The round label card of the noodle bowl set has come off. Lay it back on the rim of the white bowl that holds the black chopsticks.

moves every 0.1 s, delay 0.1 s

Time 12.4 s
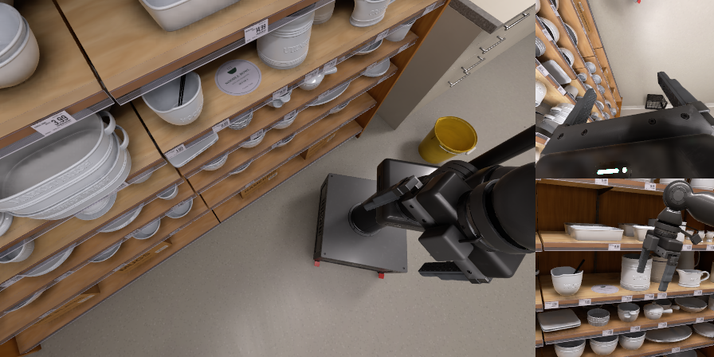C568 R548591263480598502561514422110e653571272

hold
R500500501
R499499507502498500500
R498499517504496500500
R496499529506493501500e501495514
R494499541509490500500e500493521
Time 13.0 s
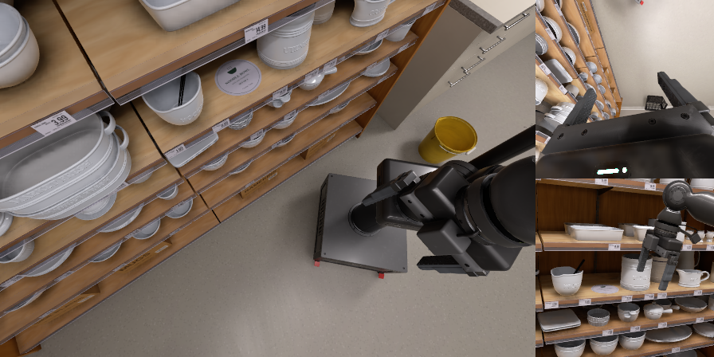C568 R548591266480598504563516424110e652571273

R492501552512486499500e498491525
R490503561515483497500e496491528
R488507569518481495500e493491531
R485511575520478492500e489491534
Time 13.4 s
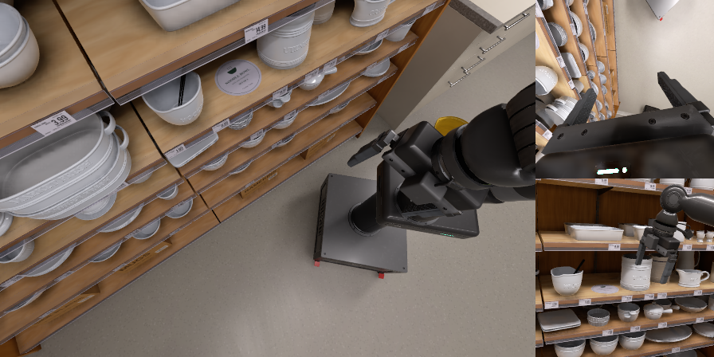C568 R545592287480597516577526441110e652567284

R483515578523475488500e484492535
R480519580525472484500e479493535
R477523578526469480500e475494533
R475526574527468476500e471496530
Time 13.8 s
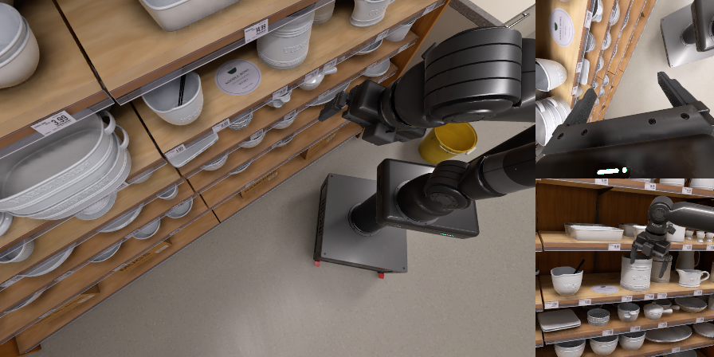C568 R538598319485591539595523481110e646564298

R473528568528467472500e468498526
R471528560528466469500e465500522
R469527551528466466500
R467525540527466465500
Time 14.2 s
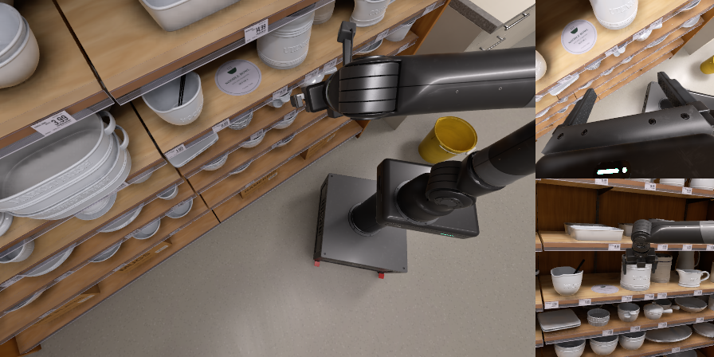C568 R527609348493575566594482530110e632563310

R466524532526468465500e465505507
R467522523525471465500e466506502
R469519514524474467500e469506498
R472516509522478471500e474506497
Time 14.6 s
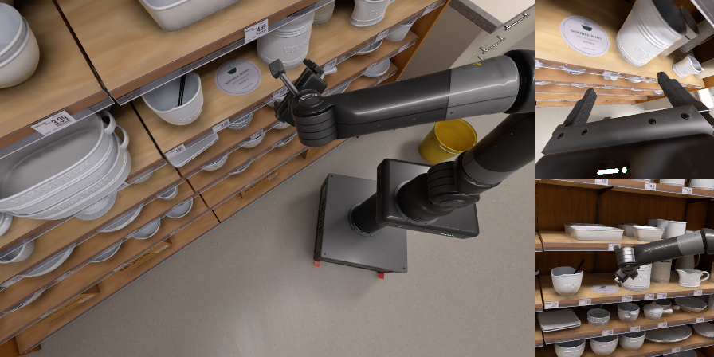C568 R514620362490550586549428548110e617564313

R475514504518481475500e478506496
R480512501515485479500e483505495
R485508499511489484500e488504496
R491505498507493490500e492502497
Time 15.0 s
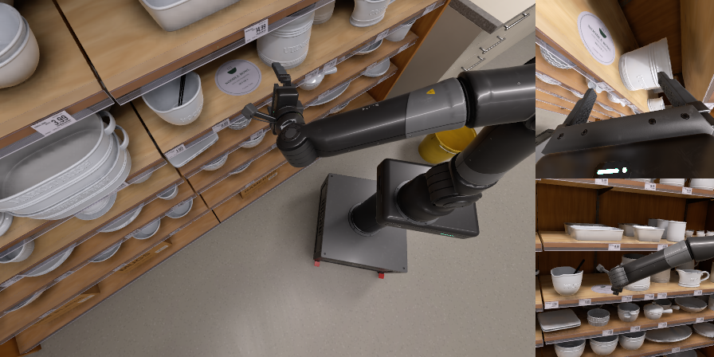C568 R503626365480532593504406533110e607567311

R496502499504497496500
R499500500501499499500
R500500501
hold
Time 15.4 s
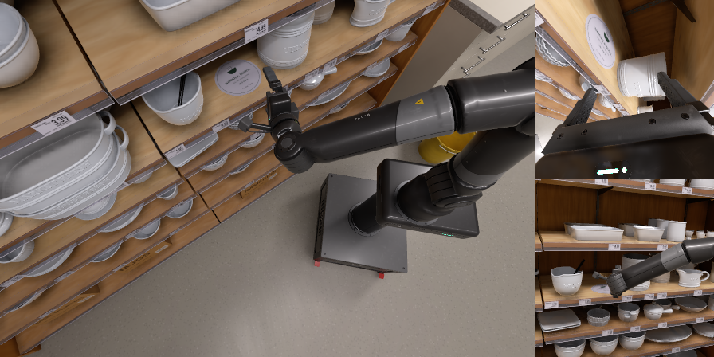C568 R501627364477527593493404527110e605568311

hold
R497500504
R492500511
R485501523
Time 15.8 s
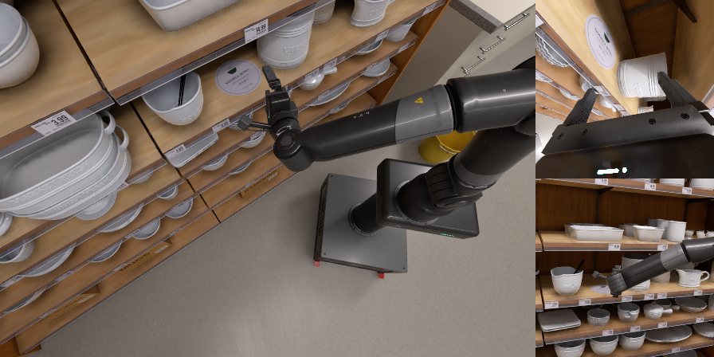C568 R500628365477528593493404527110e605568311

R477502534
R472503540
R471503542
R471502541
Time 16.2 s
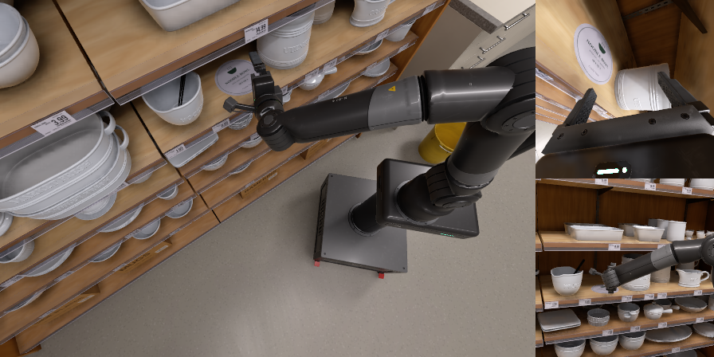C568 R490629380477528593493404527110e597571314

R472502541
R475502536
R479502530
R485501521e487509511
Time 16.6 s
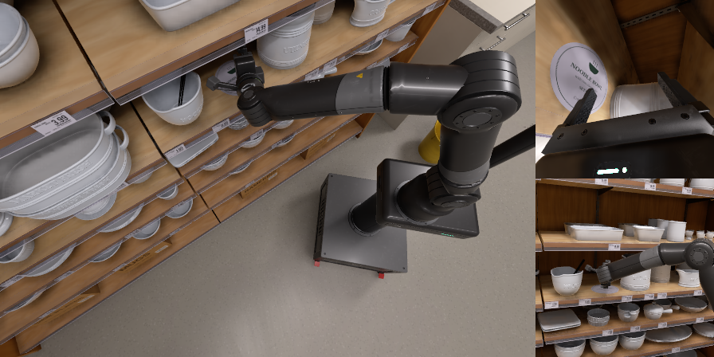C568 R479630396477528593493404527110e585577318

R491500513501499501500
R496499507
R498500502
hold
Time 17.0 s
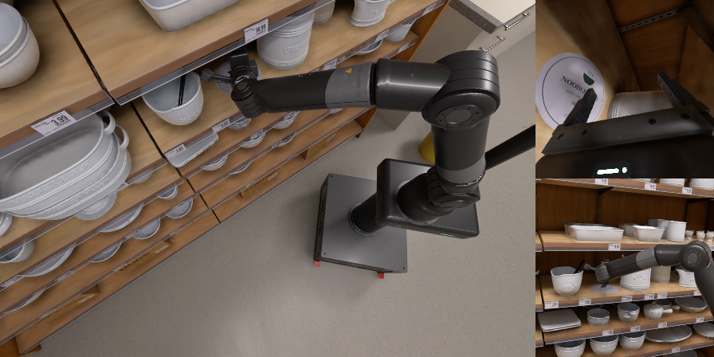C568 R476630401476527593494404526110e581579322

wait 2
R500500500
R500502500
R500504500
R500505500
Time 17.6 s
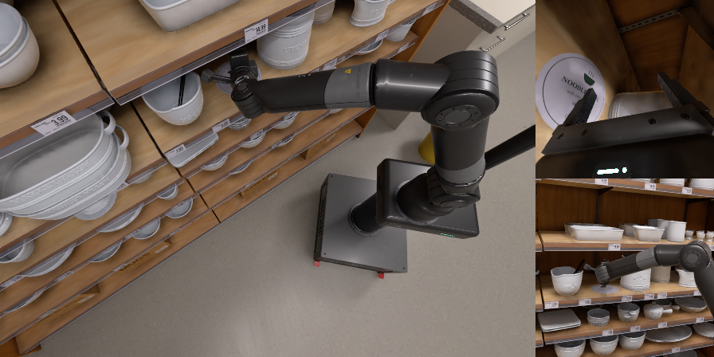C568 R476631401476527593494404526110e581580322

R500505500
R500505500
R500505500
R500505500
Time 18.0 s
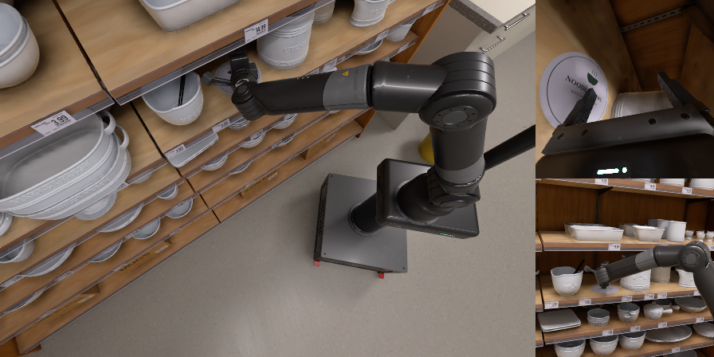C568 R476633401476527593494404526110e581580322

R500506500
R500505500
R500505500
R500504500
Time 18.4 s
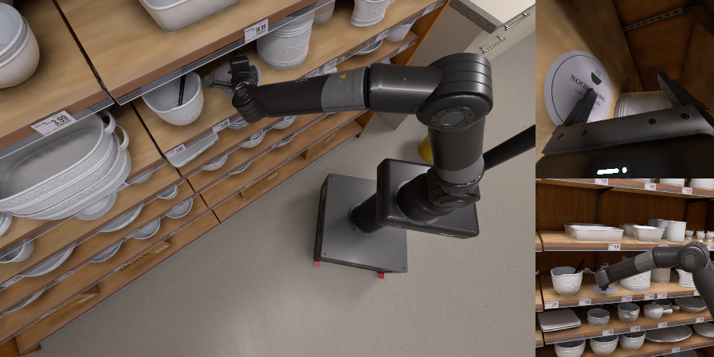C568 R476635401476527593494404526110e580581322

R500503500
R500502500
R500500500
hold
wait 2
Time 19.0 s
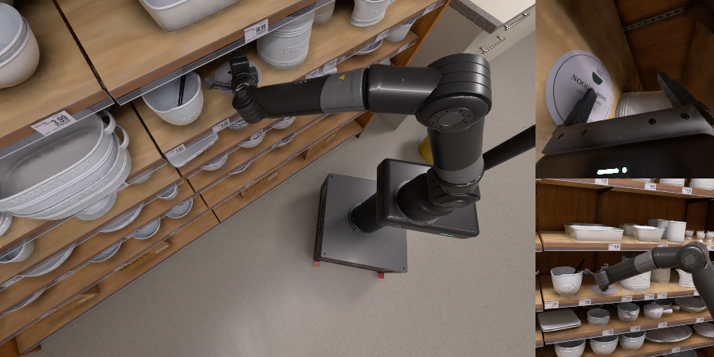C568 R476636401476527593494404526110e579581321

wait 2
R502501497
R504501494
R507501489
R510501485
R513501481
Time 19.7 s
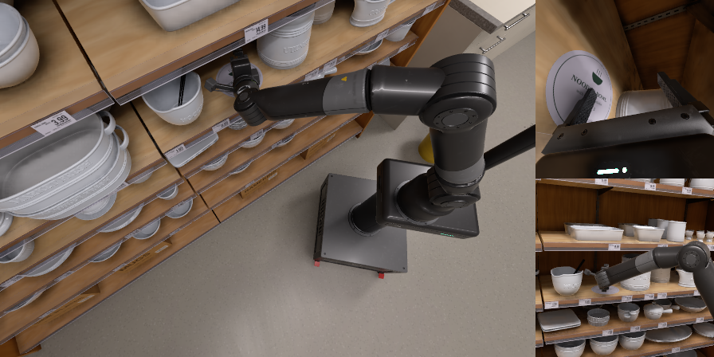C568 R477636399476527593494404526109e581580320

R516501478
R516501478
R514501480
R511501483
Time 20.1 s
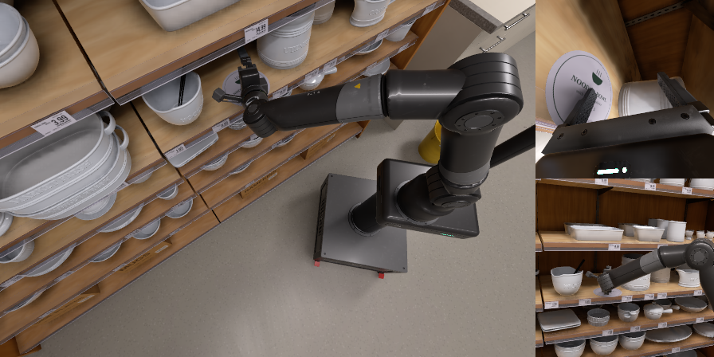C568 R483636390476527593494404526109e586576317

R509501488
R505497493
R502493497
R500493500
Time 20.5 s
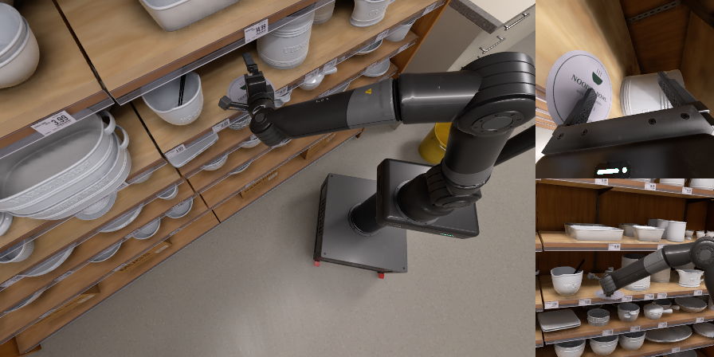C568 R487636385476527593494404526110e590574315

hold
hold
hold
hold
R503498493500500500460
